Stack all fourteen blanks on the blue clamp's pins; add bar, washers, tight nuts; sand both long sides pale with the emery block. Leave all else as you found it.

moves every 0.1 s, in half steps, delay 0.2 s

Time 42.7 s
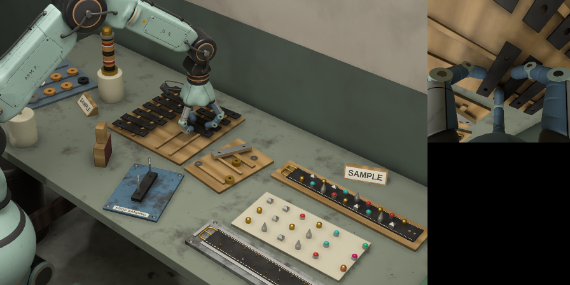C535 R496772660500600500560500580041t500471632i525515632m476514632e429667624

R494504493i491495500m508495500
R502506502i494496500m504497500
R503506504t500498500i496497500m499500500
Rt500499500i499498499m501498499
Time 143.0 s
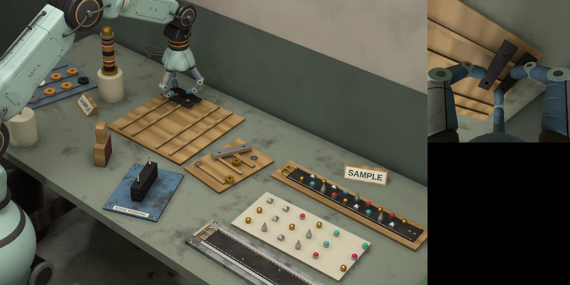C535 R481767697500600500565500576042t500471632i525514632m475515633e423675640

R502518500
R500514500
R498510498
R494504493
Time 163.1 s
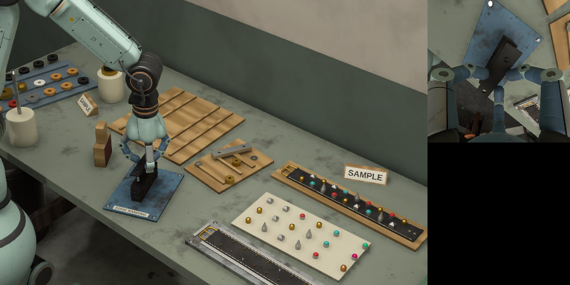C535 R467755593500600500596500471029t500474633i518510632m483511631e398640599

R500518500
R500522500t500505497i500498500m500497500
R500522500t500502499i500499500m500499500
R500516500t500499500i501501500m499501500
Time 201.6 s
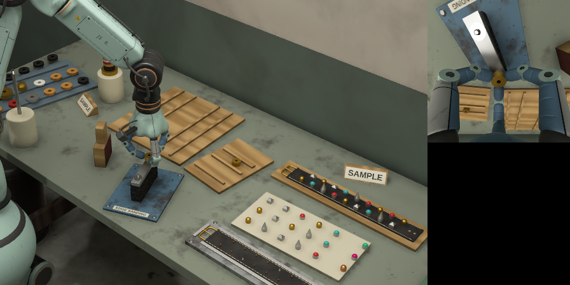C535 R468757602500600500455500589021t500482633i516510633m484509632e400641600

Ri493496496
R500500500500508500500t500505498i493496496m506497496
R500498500500548500500
R500498500500590500500
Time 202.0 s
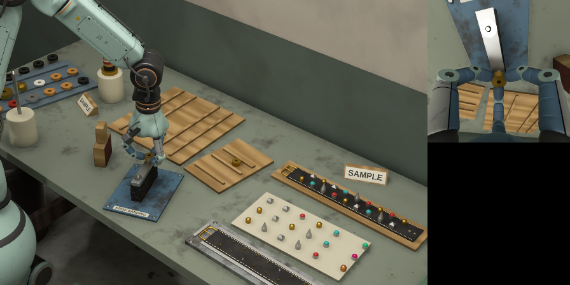C535 R468757602500600500447500585019t500482632i515509632m486508632e400641600

R500500500498608500500t500505497i492496495m506496496
R500500500498610500500i491496494m507496495
R500498502500612500500t500506496i490495494m509495494
R500498502500612500500
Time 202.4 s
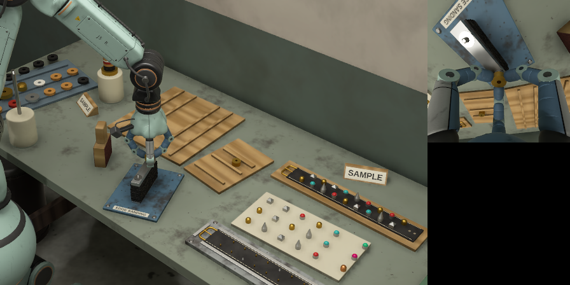C535 R468757602500600500499500600019t500482632i515509632m486508631e400641600

R500498502498612500500t500507496
R500498502498610500500
R500498502500614500500
R500498502500612498500
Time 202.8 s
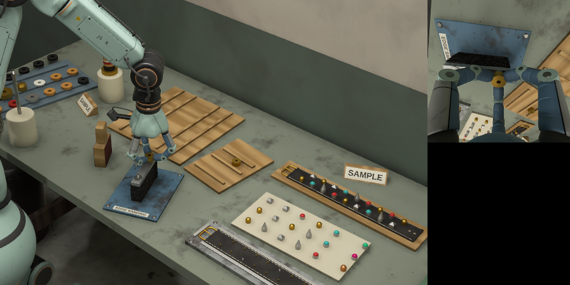C535 R468757602500600500573500568018t500482632i515508632m486508631e400641600

R500498502498612500500
R500498502498612500500
R500498502500612500500
R500498502500612498500
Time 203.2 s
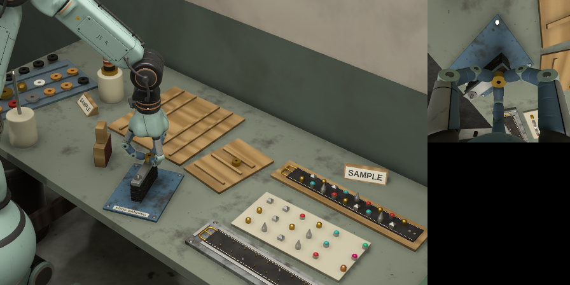C535 R468757602500600500600500491018t500482632i515508632m485508632e400641600

R500498500498612500500
R500498500498610500500
R500498500500610500500
R500498500500612498500
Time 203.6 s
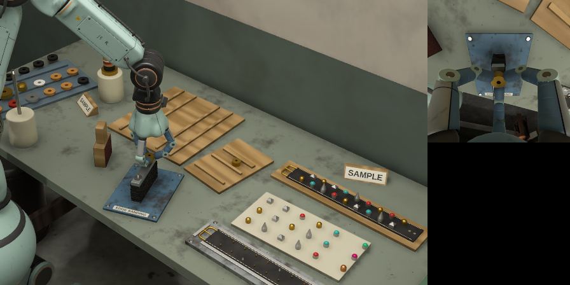C535 R468757602499600500551500414018t500483632i515508632m486509632e400641601

R500498500498614500500i490497494m509493494
R500498502498610500500
R500498502498610500500
R500498500500612500500t500504497i492497495m507495495
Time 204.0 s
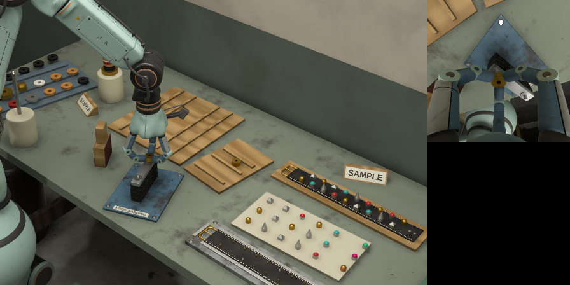C535 R468757602500600500470500405018t500483632i515508632m485509632e400641600

R500498500500612500500t500501499i497499498m503498498
R500498502498596500500t500499500i501500500m499500500
R500498502498520500500t500497500i503501500m497501500
R500500500500436500500t500496500i502502500m497501500
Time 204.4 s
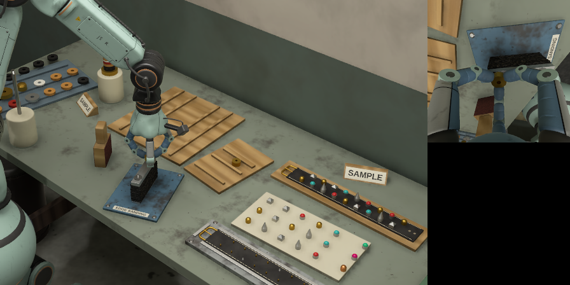C535 R468757602500600501414500449019t500483632i515509632m485509632e400641600

R500500500502396500500
R500500500502388500500i501501500
R500500500500388500500m499501500
R498500500500390500500
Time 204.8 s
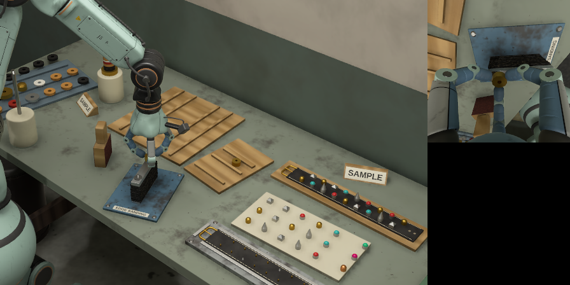C535 R468757602500600500430500429025t500479632i518510633m482510633e400641600

R500500500502388500500t500500501i501500500
R500500500502390500500
R500500500500390500500t500500501
R500500500500390500500
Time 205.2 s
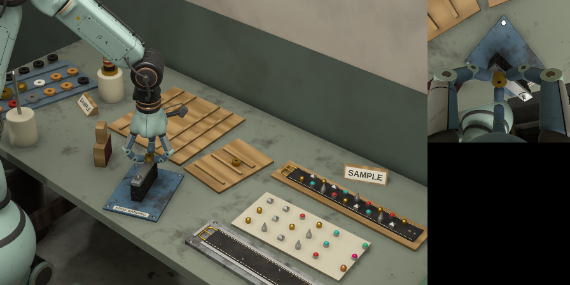C535 R468757602500600500506500400027t500478632i518510633m482511633e400641600

R500500500502388500500
R500500500502388502500
R500500500500388500500
R500500500500388500500
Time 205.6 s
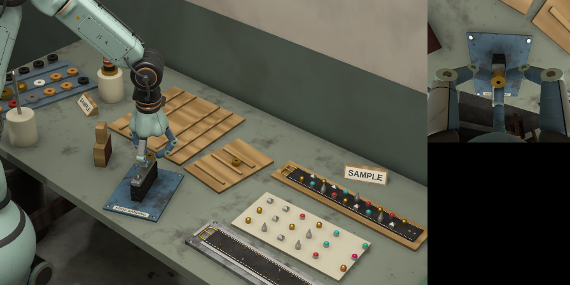C535 R468757602500600500578500438028t500478633i519510633m481511633e400641600

R500500500500390500500
R500500500500388500500
R500500500500390500500
R500500500500388502500
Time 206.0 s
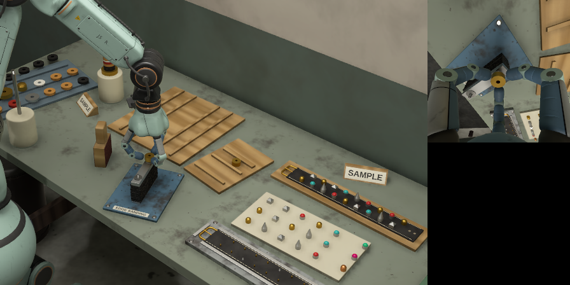C535 R468757602500600500599500516028t500478633i519510633m481511633e400641600

R500500500502388502500
R500500500502388500500
R500500498500386500500
R500500500500386500500t500505500i495498500m504497500
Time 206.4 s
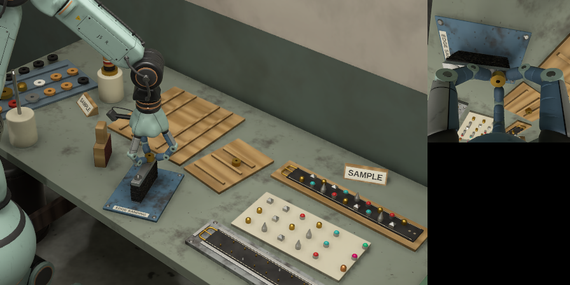C535 R468757602500600500555500584028t500478633i519510633m481511633e400641600

R500500500500388500500
R500500500500396500500t500505500i495498500m504497500
R500500500500434500500t500500499i499499499
Rt500502497i496497496m504498497
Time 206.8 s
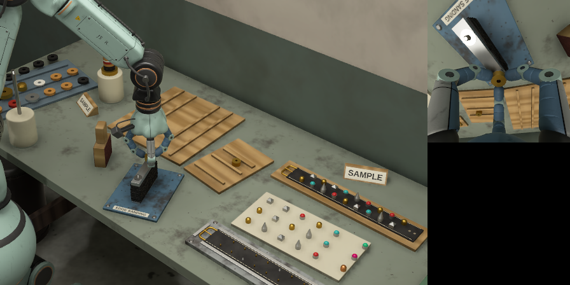C535 R468757602500600500465500594021t500482633i516510633m484509633e400641600

R500500502500496500500t500505496i492494494m508496495
Rm507496495
Ri493495495m506497496
R502500500500508500500
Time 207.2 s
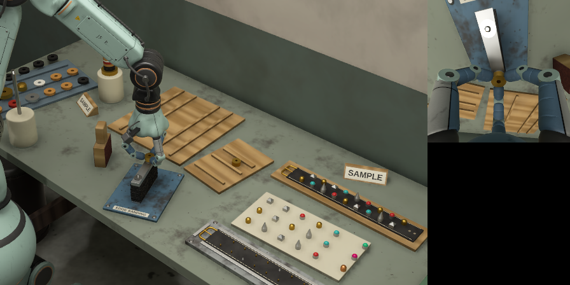C535 R468757602500600500447500585019t500482632i515509632m486508632e400641600

R502500500500548500500i493496496
R500498500500588500500
R500498500500608500500t500506497i491496495m506496496
R500500500500610500500i490496494m507495495
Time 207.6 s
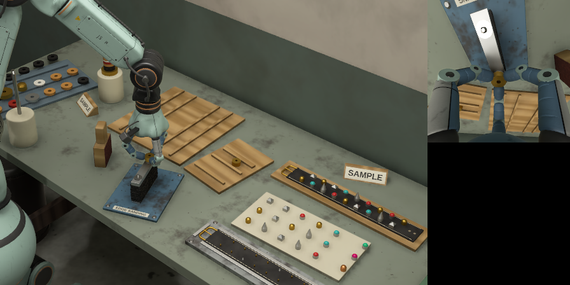C535 R468757602500600500460500592019t500482632i516508632m486509632e400641600

R500500500498614500500t500507496i489495493m508494494
R500500500498612500500
R500500500500612500500
R500500500500612500500
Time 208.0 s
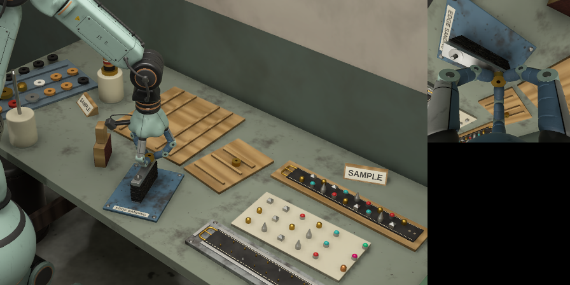C535 R468757602500600500549500587018t500482632i515508632m486508632e400641601

R500500500500610500500
R500500500498612500500
R500500500498614500500
R500500500500612500500
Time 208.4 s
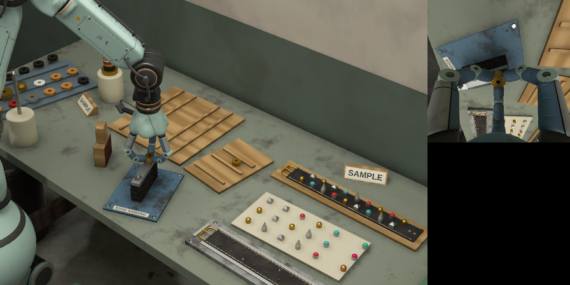C535 R468757602500600500594500533018t500482632i515508632m486508632e400641600

R500500500500610500500
R500500502498612500500
R500500502498612500500
R500500500500612498500
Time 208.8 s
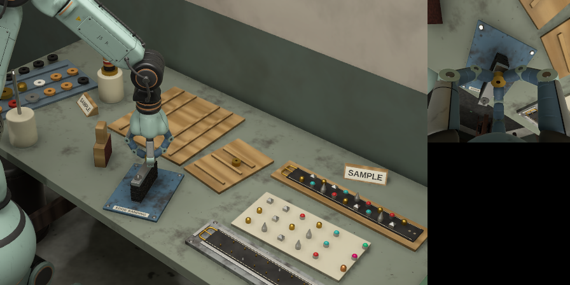C535 R468757602500600500587500451018t500482632i515508632m486508632e400641600

R500500500500614498500
R500500502498612500500
R500500502498610500500
R500500502498612500500
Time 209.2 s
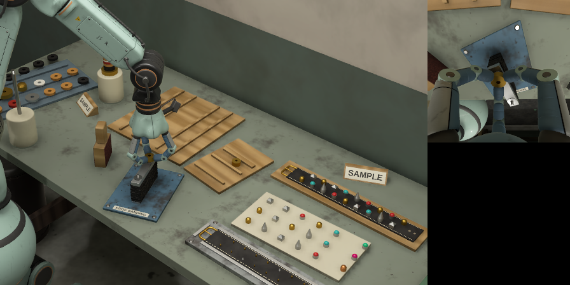C535 R468757602500600500522500402018t500483632i514508632m485508632e400641600

R500500502500612500500
R500500502500612500500t500505497i493496495m507495495
R500500502498612500500t500502499i497498498m503498498
R500500502498596500500t500499500i501500500m499500500
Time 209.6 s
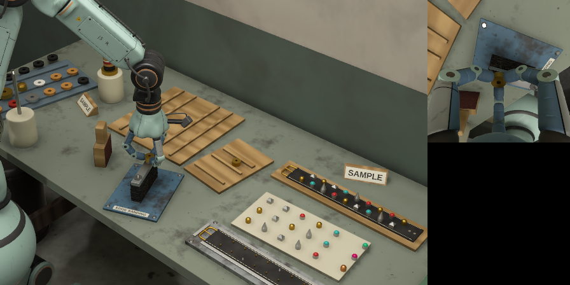C535 R468757602500600500442500418018t500483632i515509632m485509632e400641600

R500500502500518500500t500496500i502502500m497501500
R500500500500436500500t500496500i502502500m496501500
R500500500500396500500
R500500500500388500500
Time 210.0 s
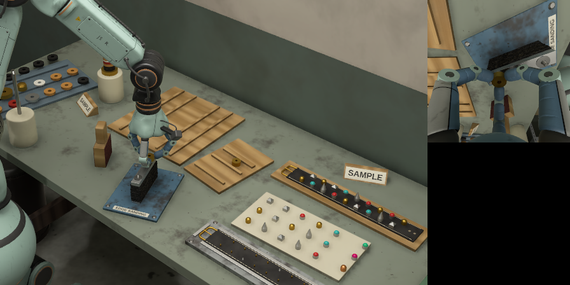C535 R468757602500600501408500461022t500481632i517510633m484510632e400641600

R500500500502390500500i501500500
R500500500502386500500
R500500500500386500500i501500500
R500500500500390500500
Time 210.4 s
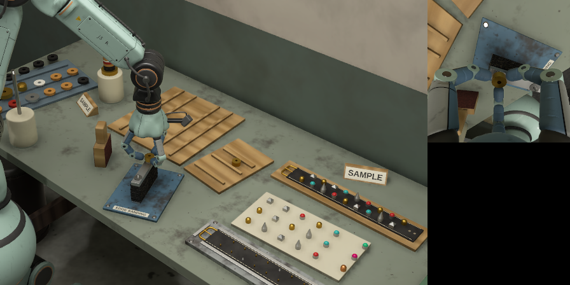C535 R468757602500600500475500403027t500479632i518511632m481510632e400641600

R500500500502388500500
R500500500502390500500
R500500500500390500500t500499501
R500500500500386500500
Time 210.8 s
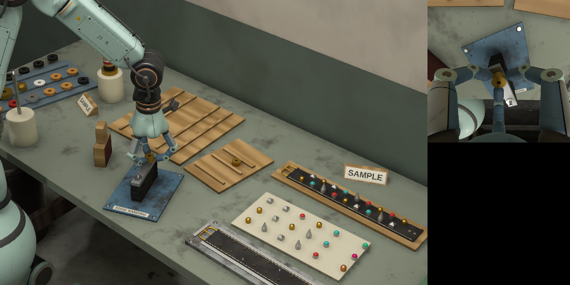C535 R468757602500600500555500416027t500479632i519511633m481511632e400641600

R500500500500390502500
R500500500500390502500
R500500500502388500500
R500500500502390500500
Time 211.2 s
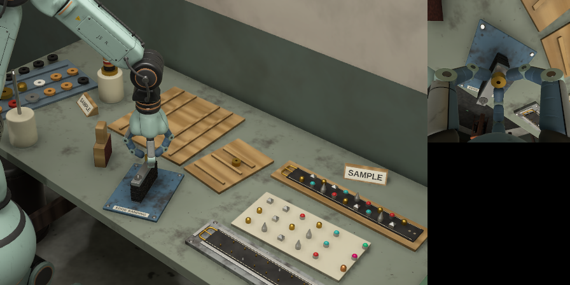C535 R468757602500600500597500475028t500478633i519511633m481511632e400641601

R500500500500390500500
R500500500500388500500
R500500500500390500500
R500500500500386500500
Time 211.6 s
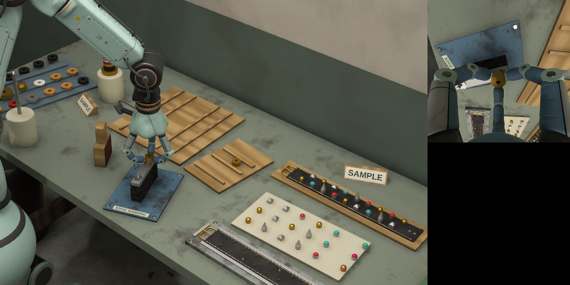C535 R468757602500600500583500555028t500478633i519511633m481511632e400641600

R500500500500386502500
R500500500502386502500t500505500i496498500m504498500
R500500500502390500500
R500500500500396500500t500505500i496498500
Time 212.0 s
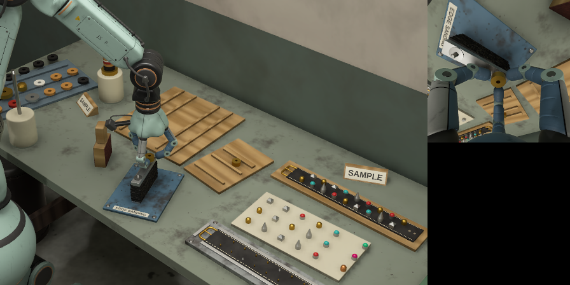C535 R468757602500600500515500599028t500478633i519511633m481511632e400641601

R500500500500436500500t500499500i500499500m504498500
R500500500500476500500t500501498i497498498m502499499
R500500500t500505496i493496495m506497496
Rt500506496i492495494m506497495
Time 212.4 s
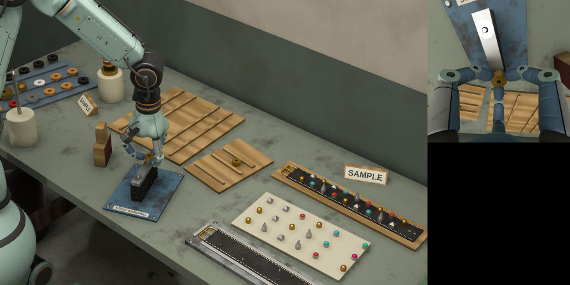C535 R468757602500600500449500586021t500481633i516510633m485509633e400641600

R500500500500508500500i493496495
R500498500500548500500t500505498
R500498500500588500500i493496496
R500498500500608500500
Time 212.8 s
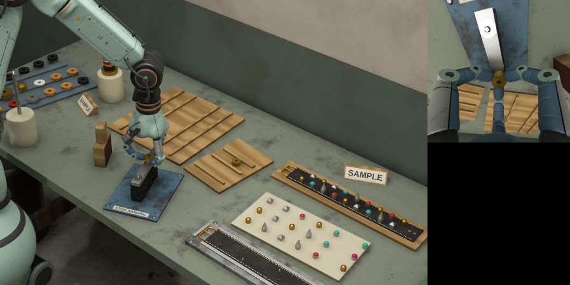C535 R468758602500600500453500588019t500482632i515508632m486508631e400641600

R500498502498610500500t500506497i491496495m507495496
R500500502498612500500t500506496i490495494m508495495
R500500500500612498500t500507495m509495494
R500498500500612498500
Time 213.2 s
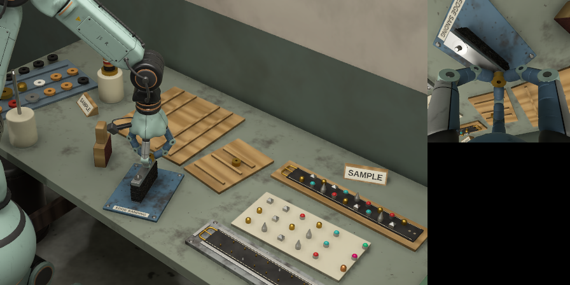C535 R468757602500600500519500598019t500482632i515508632m486508631e400641600

R500498502498614500500t500507496
R500500502498612500500
R500500502500612500500
R500498500500610500500
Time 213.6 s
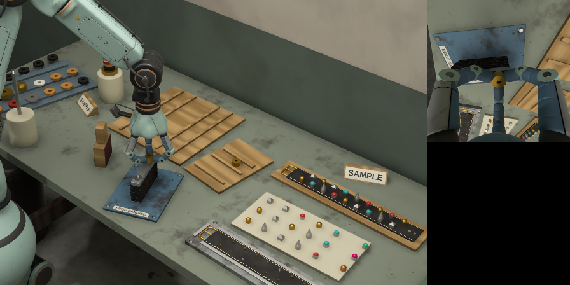C535 R468758602500600500586500551018t500482632i515508632m486508632e400641601

R500500500500612500500
R500500500500612500500
R500500500498610500500
R500500502498612500500i490496494m509493494
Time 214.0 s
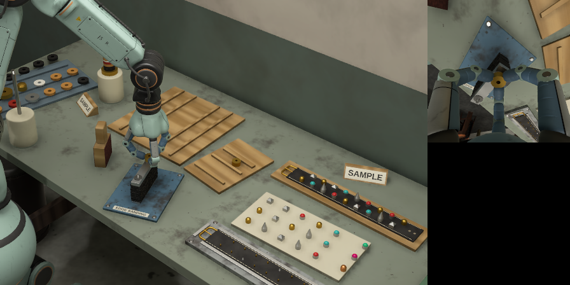C535 R468758602500600500595500470018t500483632i515508632m486509632e400641600

R500500502500612500500
R500500500500612500500
R500500500498612500500
R500500500498612500500
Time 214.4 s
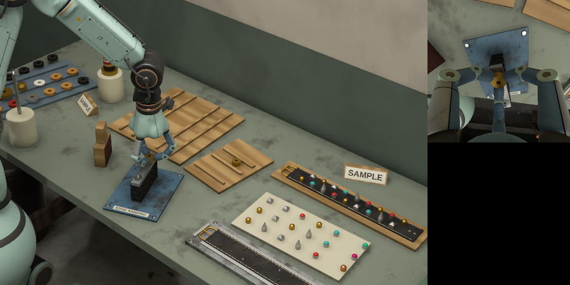C535 R468758602500600500542500409018t500483632i515508632m485509632e400641600

R500500502498612500500
R500500502498612500500
R500500502498612500500t500504498i493497496m507494495
R500500502500610498500t500501499i497499498m503498498
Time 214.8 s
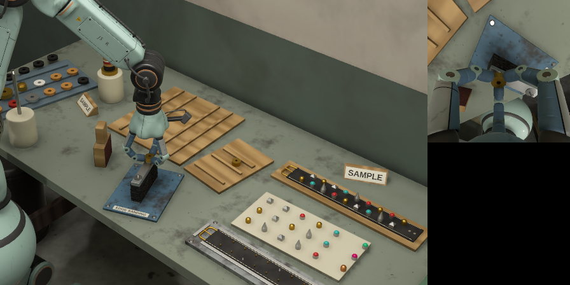C535 R468758602500600500460500408018t500483632i515508632m485509632e401641600

R500500502500596498500t500499500i501500500m499500500
R500500502500518500500t500496500i502501500m497501500
R500500500500436500500i502502500m497501500
R500500500500396500500t500497500
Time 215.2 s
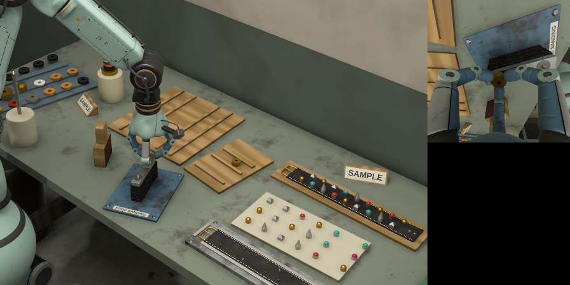C535 R468758602500600500407501464020t500482632i516508632m485509632e400641600

R500500500500390500500t500499500
R500500500500390500500i501501500m499501500
R500500500500388500500
R500500500502388502500
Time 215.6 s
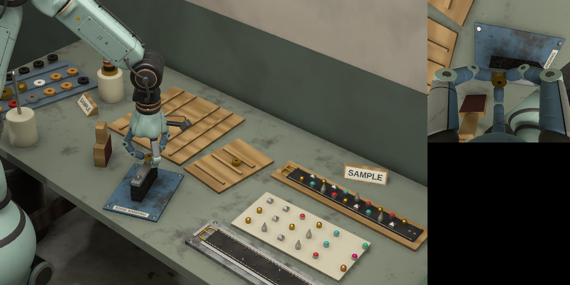C535 R468758602500600500446500416026t500479632i518510632m482510632e400641601

R500500500502388502500t500499500i501500500m499500500
R500500500500390500500t500499501
R500500500500388500500
R500500500502390500500
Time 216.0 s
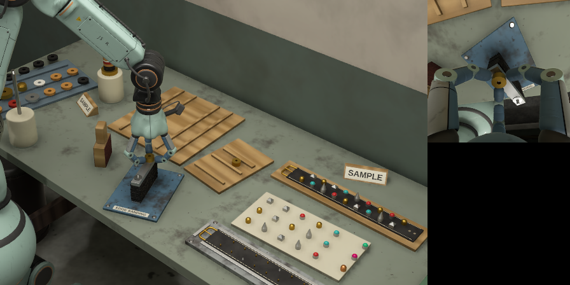C535 R468758602500600500526500403027t500479632i519511632m482511632e400641600

R500500500502390500500
R500500500500390500500
R500500500500386500500
R500500500500388502500
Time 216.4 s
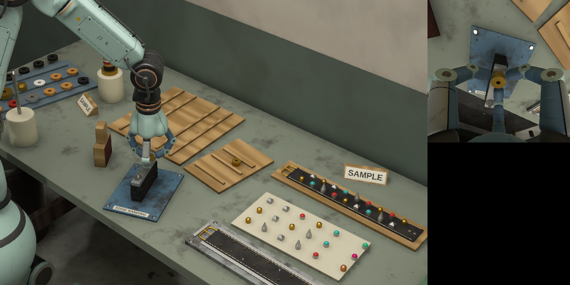C535 R468758602500600500589500454028t500478633i519511632m481511632e400641600

R500500500500388502500
R500500500502388500500
R500500500502390500500
R500500500500388500500
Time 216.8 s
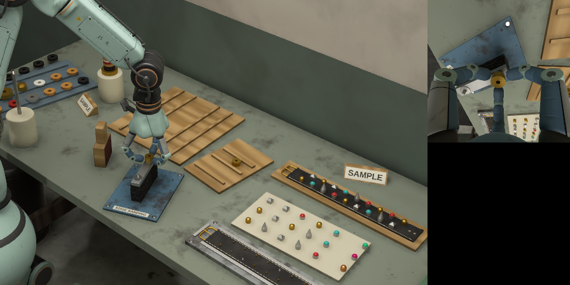C535 R468758602500600499593500537028t500478633i519511632m481511632e400641601

R500500500500388500500
R500500500500390500500
R500500500502388500500t500505500i496498500m504498500
R500500500502388500500
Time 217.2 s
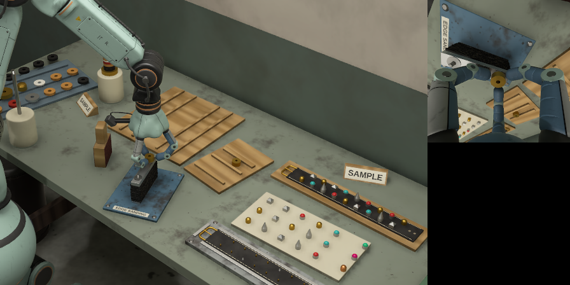C535 R468758602500600500536500593028t500478633i519511632m481511632e400641601

R500500500500396500500t500505500i496498500m504498500
R500500500500434500500t500499500i499500500m504498500
R500500500500476500500t500501499i498499499m502499499
R500500500t500504496i494496496m505497496
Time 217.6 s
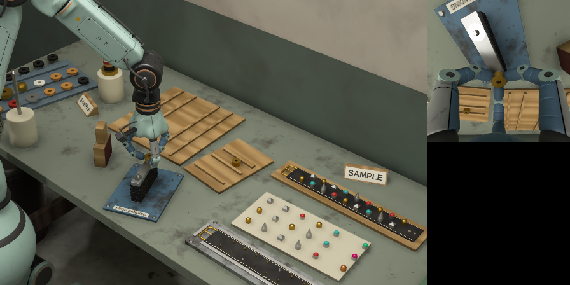C535 R468758602500600500456500590021t500481633i516509633m484509632e400641600

Rt500505497
R500500500500508500500t500506497i493495496m506497496
R500498500500546500500
R500498500498588500500i494496496
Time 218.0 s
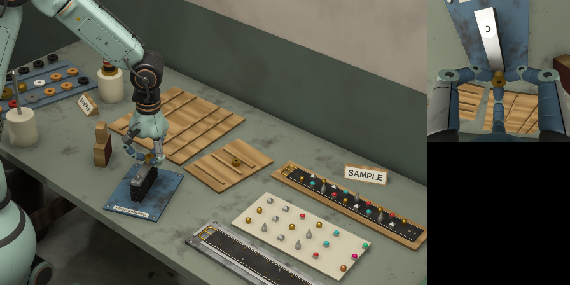C535 R468758602500600500447500585019t500482632i515509632m485508632e400641600

R500498500498608500500t500505497i493496495m506497496
R500498500500612500500t500506496i492495494m507496495
R500498500500612500500t500507496i491495494m508495495
R500498502498612500500i490495493m509495494
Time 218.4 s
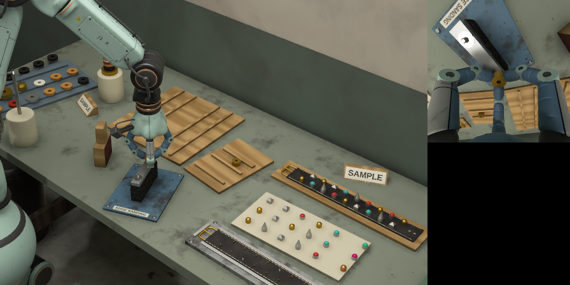C535 R468758602500600500498500600019t500482632i515508632m486508632e400641601

R500498502498612500500
R500498500500610498500
R500498500500612498500
R500498502500612500500
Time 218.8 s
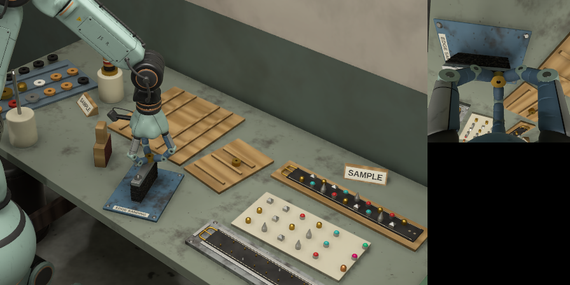C535 R468758602500600500573501568018t500482632i515508632m486508632e401641601

R500498502500612500500
R500498502498614500500
R500498502498614500500
R500498502500612500500
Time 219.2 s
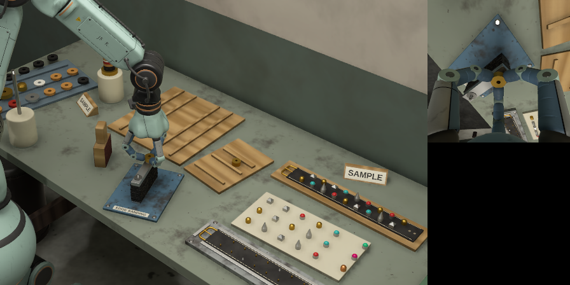C535 R468758602500600500600500492018t500482632i515508632m486508632e400641600

R500498502500612500500
R500498502500612500500
R500498502498612500500
R500498502498612500500
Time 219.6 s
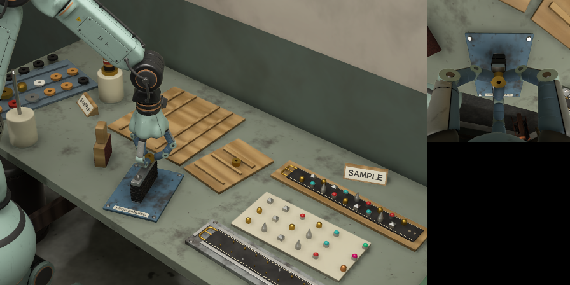C535 R468758602500600500560500420018t500482632i515508632m485508632e401641600

R500498502498612500500
R500498500498612498500
R502498500498610498500
R502498502500612500500t500505497i493495495m507495495
